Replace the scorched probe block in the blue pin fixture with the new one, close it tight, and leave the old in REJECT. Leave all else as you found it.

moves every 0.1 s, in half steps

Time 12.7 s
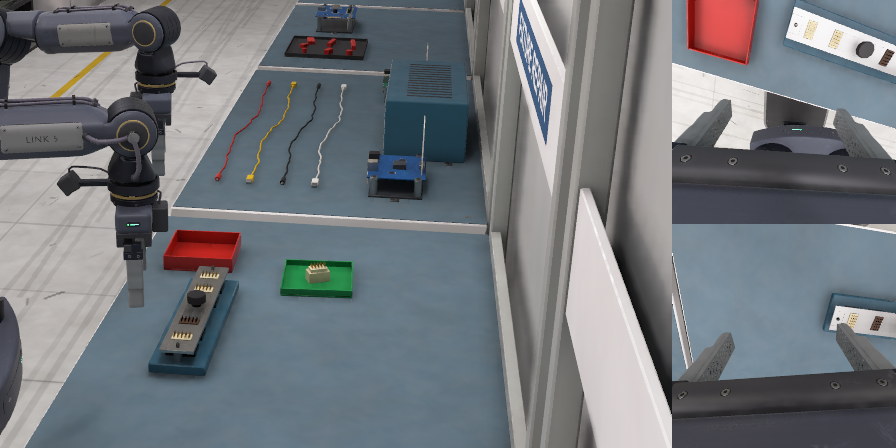C522 R434671607500600500489500599110e358612590 L429661709500600500511500401110e356613736

R498498500500500500460 L498500500500500500460
R499502508500506500460 L499504504500500500460
R502506521500514500460 L502512511500502500460
R508512544500532500460 L506526523500506500500
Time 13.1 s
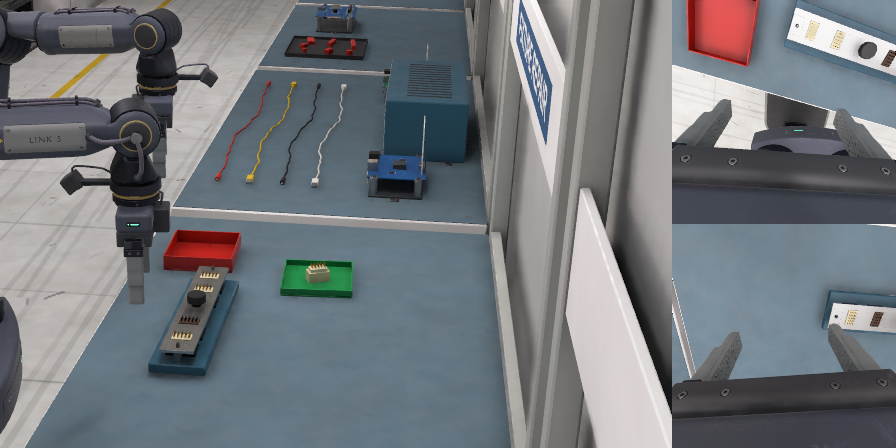C522 R435672610500600500496500600086e358612591 L430663711500600500510500401105e356613737

R512518567500550500460 L512542537500508500500
R516526588500564500467 L517556550500512500460
R519528599500572500500 L520566557500514500460
R520530603500578498500 L521572561500514498471
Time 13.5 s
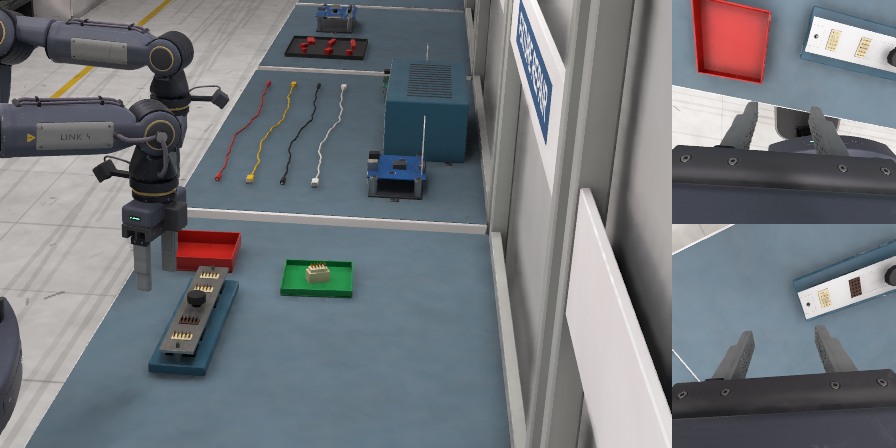C522 R439678629499600500543501590057e366612596 L434676721499600500501500400047e358614739

R520530603500578498500 L521570561500514498500
R520530603500578498500 L518566556500514500500
R520530603502578500500 L517560550500512500500
R519534599502578500500 L514544537500508498500
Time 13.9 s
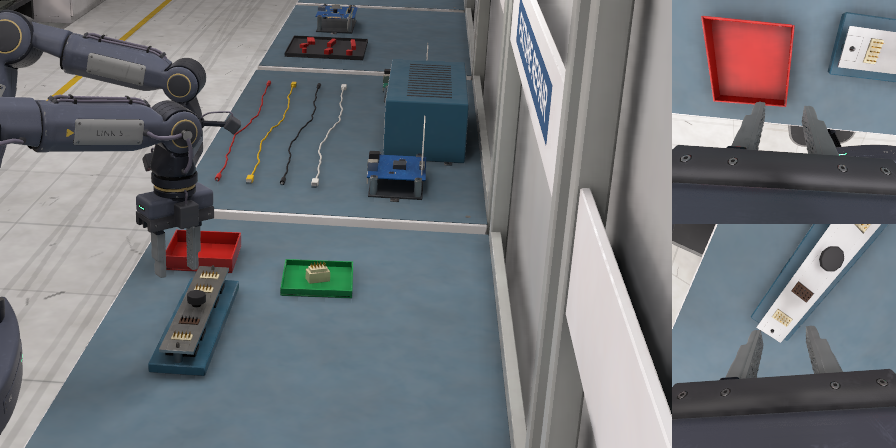C522 R443685651499600500585501552046e377613607 L438690733500600500492500400040e361616742

R519542597500580498500 L508528524500506498500
R517550586500576498500 L502514513
R513558572502570498500
R509552552502558498500
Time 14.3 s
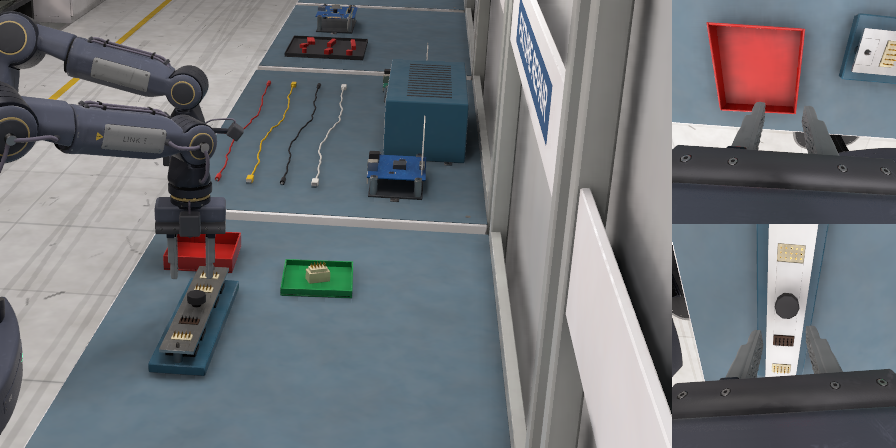C522 R447697668500600500600500501046e385617622 L439693736500600500490500401040e363616742

R506536532500538500500
R503518515500520500500
R499506504
hold
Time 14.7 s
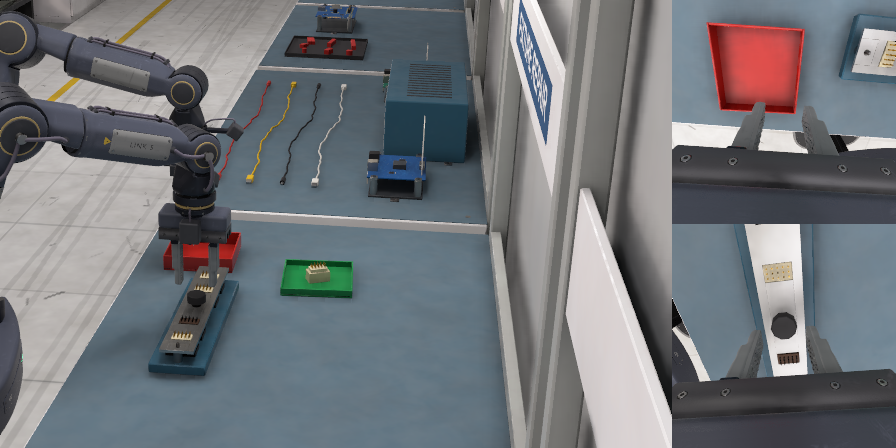C522 R448700672500600500599500487046e387618627 L439693735500600500490500401040e363616742

hold
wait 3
R496498497 L498498498
hold
hold
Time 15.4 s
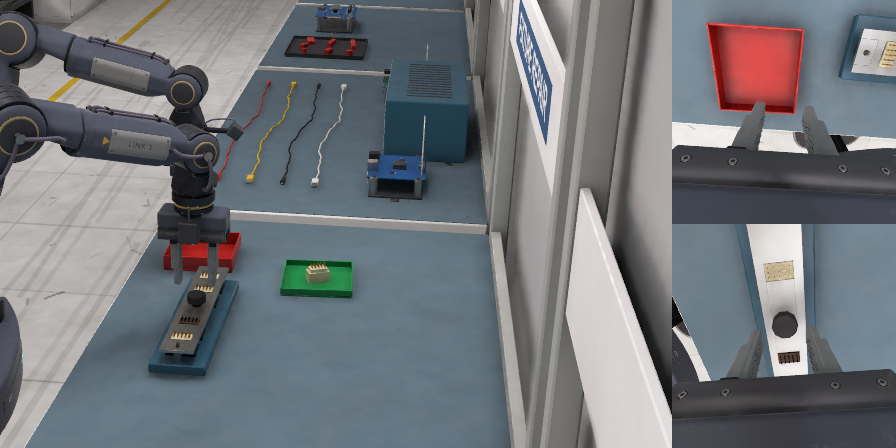C522 R447700671500600500599500488046e387618627 L439693735500600500490500401040e363616742

hold
R498506500
R498516500
R500530498
R500538498
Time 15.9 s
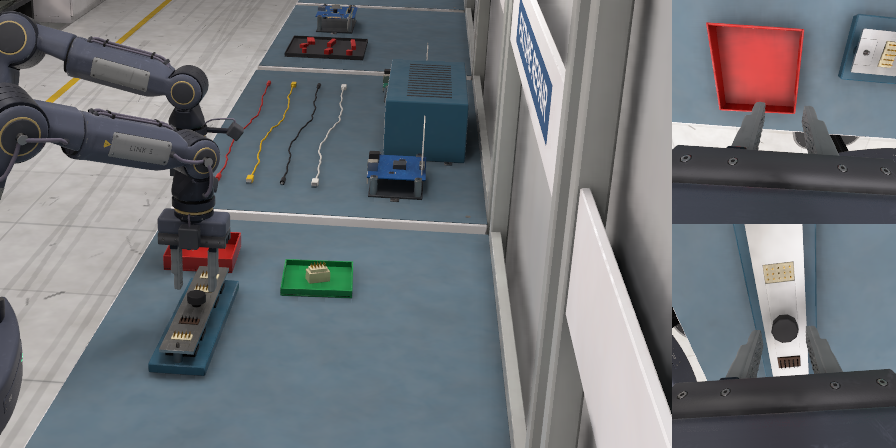C522 R448704672500600500599500488046e388619628 L439693735500600500490500401040e363616742

R500532500
R498520500
R498510500
R498504498
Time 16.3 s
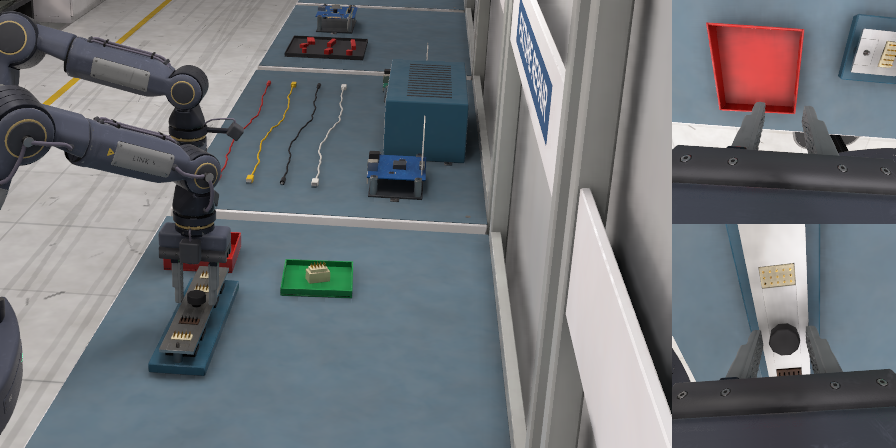C522 R448709672500600500599500488046e389620629 L439693735500600500490500401040e363616742

hold
hold
R498498500500500500460
R498498500500500500460
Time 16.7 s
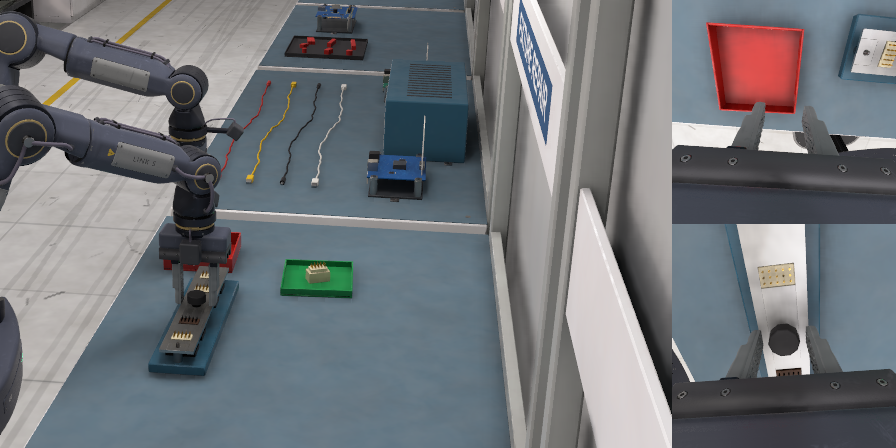C522 R448709672500600500599500488045e389620629 L439693735500600500490500401040e363616742

R498498500500500498460
R498498498500500498463
hold
hold
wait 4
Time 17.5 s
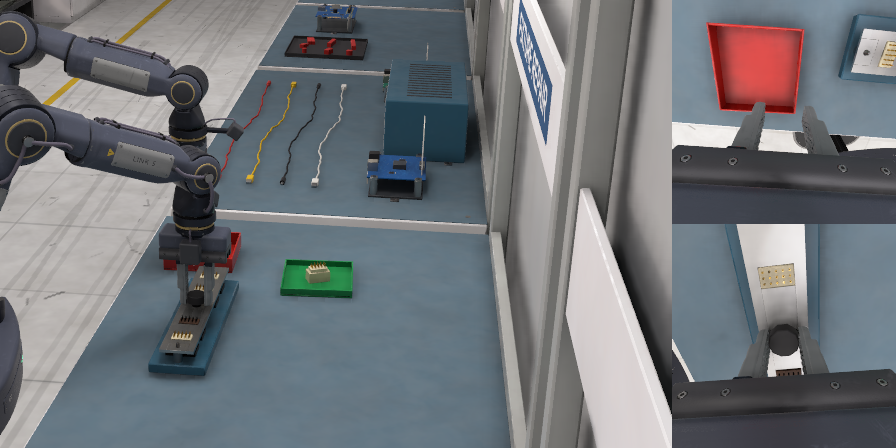C522 R448709672500600500599500488029e389620629 L439693735500600500490500401040e363616742

R498498500500486500500
R498498500500464500500
R498498498500432500500
R498498498500404500500
